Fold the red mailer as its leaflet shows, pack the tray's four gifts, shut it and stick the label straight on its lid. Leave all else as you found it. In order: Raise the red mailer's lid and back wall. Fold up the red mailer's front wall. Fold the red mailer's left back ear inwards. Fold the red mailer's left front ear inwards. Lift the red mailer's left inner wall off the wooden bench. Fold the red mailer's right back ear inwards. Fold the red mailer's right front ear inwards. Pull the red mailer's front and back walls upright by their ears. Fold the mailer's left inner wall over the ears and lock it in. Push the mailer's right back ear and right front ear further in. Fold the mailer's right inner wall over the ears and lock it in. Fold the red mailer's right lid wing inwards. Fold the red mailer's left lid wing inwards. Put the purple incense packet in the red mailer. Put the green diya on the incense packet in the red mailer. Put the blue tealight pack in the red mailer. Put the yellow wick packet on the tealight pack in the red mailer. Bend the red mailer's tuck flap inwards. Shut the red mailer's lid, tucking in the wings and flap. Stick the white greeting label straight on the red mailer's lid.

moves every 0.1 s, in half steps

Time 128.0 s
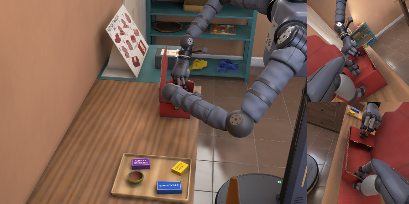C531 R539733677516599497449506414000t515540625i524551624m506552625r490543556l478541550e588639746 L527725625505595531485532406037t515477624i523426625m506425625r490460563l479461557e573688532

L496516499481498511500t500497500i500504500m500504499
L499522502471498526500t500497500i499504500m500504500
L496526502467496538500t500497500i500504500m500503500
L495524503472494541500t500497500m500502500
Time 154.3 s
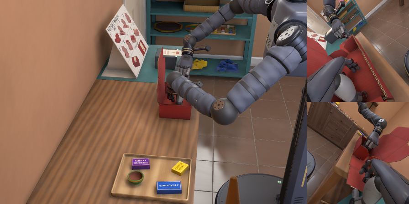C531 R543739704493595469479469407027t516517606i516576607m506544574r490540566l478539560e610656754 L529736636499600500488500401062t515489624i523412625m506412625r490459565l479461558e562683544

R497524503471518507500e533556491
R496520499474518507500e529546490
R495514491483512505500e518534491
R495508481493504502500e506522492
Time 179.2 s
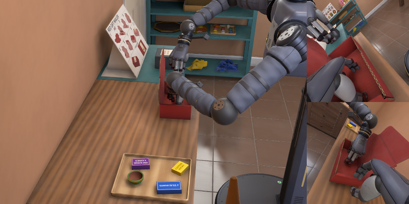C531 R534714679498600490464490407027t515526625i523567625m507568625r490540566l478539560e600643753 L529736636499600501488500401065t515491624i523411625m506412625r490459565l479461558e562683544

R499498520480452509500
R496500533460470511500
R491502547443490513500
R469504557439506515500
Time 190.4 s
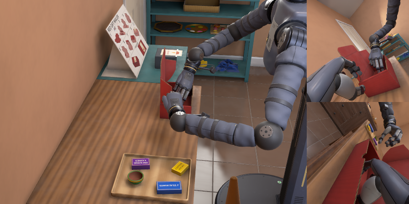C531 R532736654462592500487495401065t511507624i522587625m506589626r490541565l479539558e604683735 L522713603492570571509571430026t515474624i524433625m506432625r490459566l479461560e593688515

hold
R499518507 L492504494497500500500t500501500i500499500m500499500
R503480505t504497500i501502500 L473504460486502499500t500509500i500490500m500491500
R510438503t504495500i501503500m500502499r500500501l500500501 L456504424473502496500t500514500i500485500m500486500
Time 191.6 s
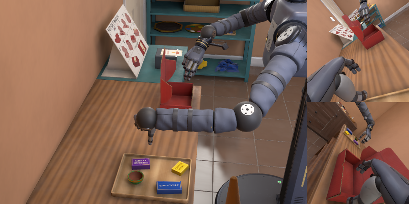C531 R544709667470594485461473412076t515501624i523592625m506592625r490540566l479539559e621670751 L496716553499598519507519402055t515488624i524418625m506418625r490459566l479461560e574668512

R512484548466530488500 L450506409466502498500
R512486548468532489500 L452506416468502498500
R513486551472536493500 L472504449478502498500
R509486553478538498500
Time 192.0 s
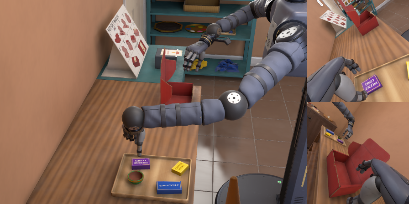C531 R547706677469591471438458434076t515501624i523592625m506592625r490540566l479539559e634660758 L488717538501600500506500400055t515488624i524418625m506418625r490459566l479461560e563661519

R507488549486536504500 L500500500
R505490545494532508500
R502490542494532508500e557512492
R500490544494536508500e562528483
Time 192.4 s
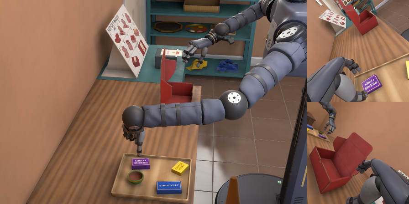C531 R547703687457587474426450454076t515501624i523592625m506592625r490540566l479539559e646657758 L489717538501600500506500400055t515488624i524418625m506418625r490459566l479461560e563661519

R501488547495538509500
R501486552494540511500
R502488555494542511500
R503494541497532507500
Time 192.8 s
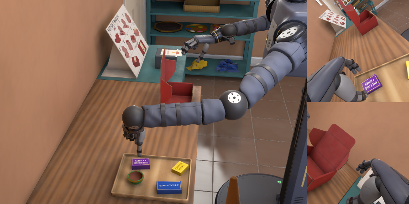C531 R547700699445582485420443480076t515501624i523592625m506592625r490540566l479539559e663670749 L489717538501600500506500400055t515488624i524418625m506418625r490459566l479461560e563661519

R501498518500514503500
hold
hold
hold
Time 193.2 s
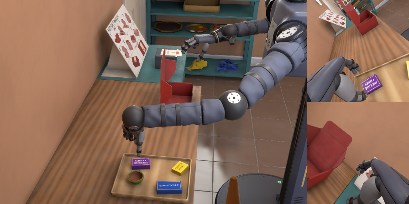C531 R547700700444582487420443482076t515501624i523592625m506592625r490540566l479539559e665674746 L488717538501600500506500400055t515488624i524418625m506418625r490459566l479461560e563661519

hold
hold
R503500500 L503498500
R503500500 L506498499
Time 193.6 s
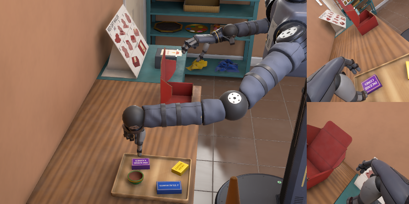C531 R547700700444582487420443482076t515501624i523592625m506592625r490540566l479539559e666674746 L489717538501600500506500400055t515488624i524418625m506418625r490459566l479461560e563661519

R503498500
hold
R500500500
L498502499
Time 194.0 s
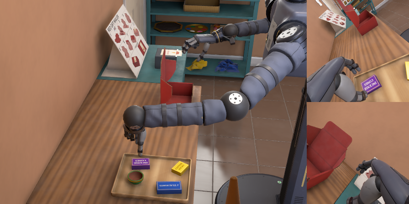C531 R548699700444582487420443482076t515501624i523592625m506592625r490540566l479539559e666673746 L489717538501600500506500400055t515488624i524418625m506418625r490459566l479461560e564662518

L500536500
L503576500
L504576498
L501548498
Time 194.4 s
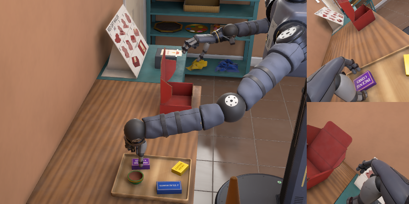C531 R547699700444582487420443482076t515501624i523592625m506592625r490540566l479539559e666673746 L490730538501600500506500400055t515488624i524418625m506418625r490459566l479461560e563666522

L500530500
L502526501
L502518501
L500508500
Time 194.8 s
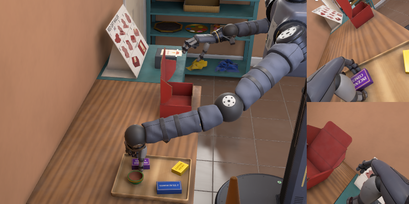C531 R548699700444582487420443482076t515501624i523592625m506592625r490540566l479539559e666673746 L490735538501600500506500400055t515488624i524418625m506418625r490459566l479461560e561667525

hold
hold
Lt500496500i500503500m500503500
Lt500493500i500505500m500505500
Li500505500m500505500
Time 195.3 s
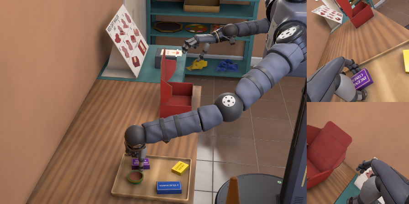C531 R548699700444582487420443482076t515501624i523592625m506592625r490540566l479539559e666673746 L490735538501600500506500400049t515485624i524421625m506421625r490459566l479461560e561667525

Lt500495500i500505500m500505500
Lt500496500i500505500m500505500
Lt500496500i500505500m500505500
Lt500501500i500501500m500501500
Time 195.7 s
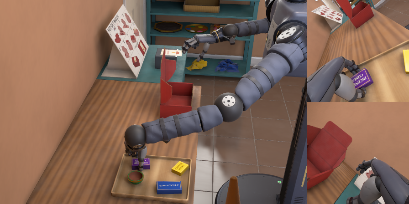C531 R548699700444582487420443482076t515501624i523592625m506592625r490540566l479539559e666673746 L490735538501600500506500400040t515481625i524427626m506426626r490459566l479461560e561667525

Lt500495499i500502499m500502499l500500499
Lt501489498i499504499m500504499r500500497l500500497
Lt501484497i499506499m500506498
Lt501486497r500500497l501500497
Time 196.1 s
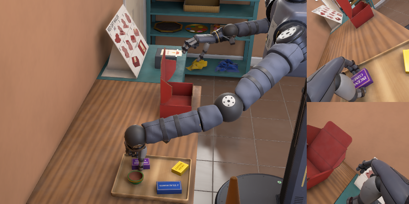C531 R548699700444582487420443482076t515501624i523592625m506592625r490540566l479539559e666673746 L490735538501600500506500400037t515479624i523426625m506426625r491459563l479461557e561667525

Lt501486497i500508499m500508498r500500497l501500498
Ll500500498
Lr499500497l500500498
Lr499500497l500500498
hold
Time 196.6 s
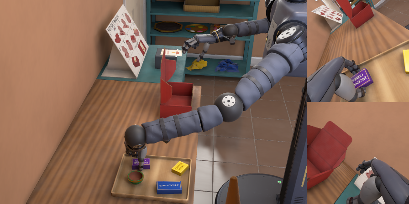C531 R548699700444582487420443482076t515501624i523592625m506592625r490540566l479539559e666673746 L490735538501600500506500400037t515479624i524427625m506427625r490460559l479461554e561667525

L500498500r500499497l500499498
L500490500
L500478500
L500456500r500499499l500499499e510482475
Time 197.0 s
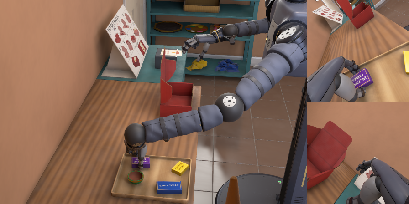C531 R548699700444582487420443482076t515501624i523592625m506592625r490540566l479539559e666673746 L490733538501600500506500400037t515479624i524427625m506427625r490459557l479460552e562667524

L501438498e511474468
L501452498
L502482501r500498499l500499499
hold
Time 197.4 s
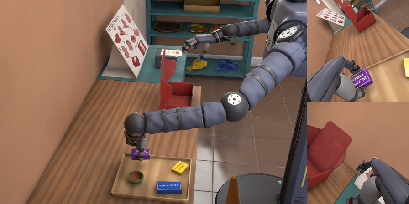C531 R548699700444582487420442482076t515501624i523592625m506592625r490540566l479539559e666673746 L490724538500600500506500400037t515479624i524427625m506427625r490458556l478458551e564663519

hold
L500500500
hold
L503488505500496500500
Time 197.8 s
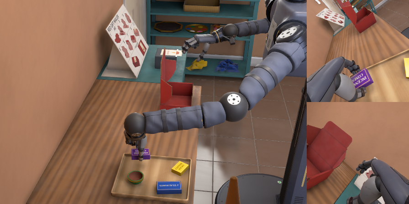C531 R548699700444582487420443482076t515501624i523592625m506592625r490540566l479539559e666673746 L490723538501600500506500400037t515479624i524427625m506427625r490457556l478458551e564663519

L515458520500488500500
L530444537500478500500
L548462559500466500500
L558486575500456500500
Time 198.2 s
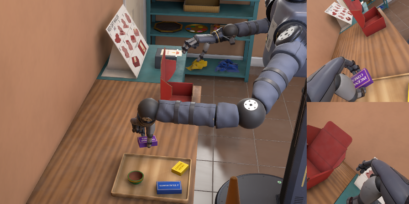C531 R548699700444582487420443482076t515501624i523592625m506592625r490540566l479539559e666673746 L498715548501600499527499404037t515479624i524427625m506427625r490457556l478458551e574662509

L563494587500450500500
L567494595502448501500
L572494596503448500500
L571494593503450500500
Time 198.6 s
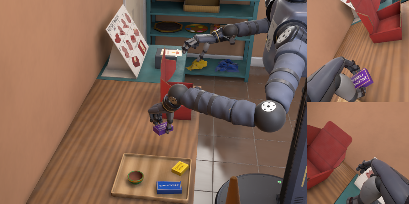C531 R548699700444582487420443482076t515501624i523592625m506592625r490540566l479539559e666673746 L513714568500600499561499421037t515479624i524427625m506427625r490457556l478458551e587659499

L567494590503450500500
L564494590503450500500
L565494591501448498500
L567494592500446500500
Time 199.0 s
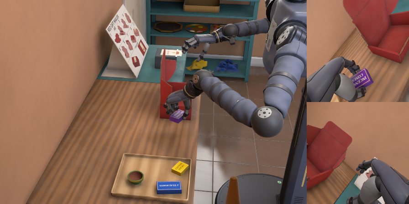C531 R548699700444582487420443482076t515501624i523592625m506592625r490540566l479539559e666673746 L528713588501600500586500450037t515479624i524427625m506427625r490457556l478458551e587666502

L560492597500448500500
L549492601500454500500
L533496609500464500500
L517498616500474500500
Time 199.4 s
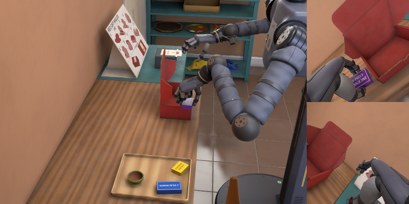C531 R548699700444582487420443482076t515501624i523592625m506592625r490540566l479539559e666673746 L538712611500600501598500479037t515479624i524427625m506427625r490457556l478458551e578686525

L506500617498482499500
L498502617498486499500
L490506618500492500500
L480512617e471502615
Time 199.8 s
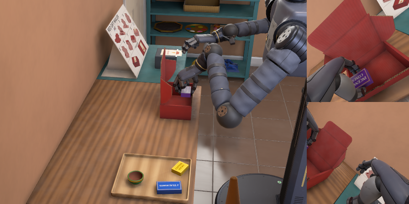C531 R548699700444582487420443482076t515501624i523592625m506592625r490540566l479539559e666673746 L536713637500600501599500488037t515479624i524427625m506427625r490457556l478458551e570695556

L473520610e478494601
L474528600e489494586
L479554573502500501500e504502559
L488590537e519514521
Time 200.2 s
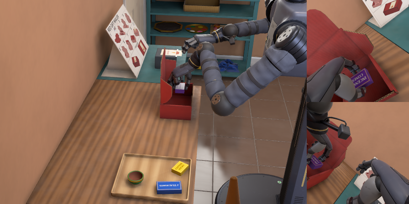C531 R548700700444582487420443482076t515501624i523592625m506592625r490540566l479539559e666673746 L532722656500600500599500488037t515479624i524427625m506427625r490457556l478458551e567694575

L494590511
L497556497
L498530496
L500520497
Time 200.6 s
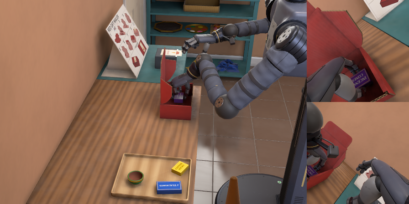C531 R548699700444582487420443482076t515501624i523592625m506592625r490540566l479539559e666673746 L531734657500600501599500488037t515479624i524427625m506427625r490457556l478458551e571697574

L501514498
hold
hold
hold
L500500500
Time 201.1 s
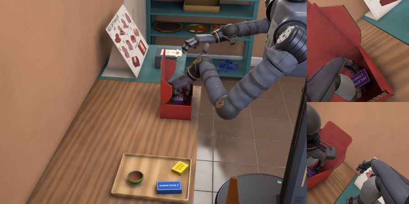C531 R548699700444582487420443482076t515501624i523592625m506592625r490540566l479539559e666673746 L531735657500600501599500488037t515479624i524427625m506427625r490457556l478458551e572697574

Lt501493499i499504499m500504499
Lt500501500i500501500m500501500
Lt500501500i500498500m500498500
Lt500502500i500497500m500497500
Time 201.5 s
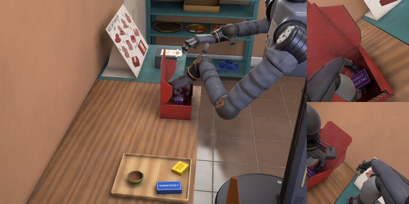C531 R548699700444582487420443482076t515501624i523592625m506592625r490540566l479539559e666673746 L531735657500600501599500488041t515481624i524426625m507426625r490457556l478458551e572697574

Lt500503500i500496500m500496500
Lt500507500i500492500m500493500r500501502l500501501
Lt500513500i500487500m500487500r500504504l501503503
Lr500501505l500502504
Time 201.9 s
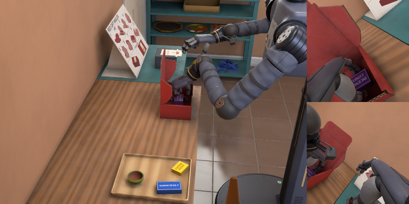C531 R548699700444582487420443482076t515501624i523592625m506592625r490540566l479539559e666673746 L531735657500600501599500488061t515491624i524415626m507415625r490459558l478460553e572697574

Lr500501503l501501506
Lr500499505
Ll501500504
hold
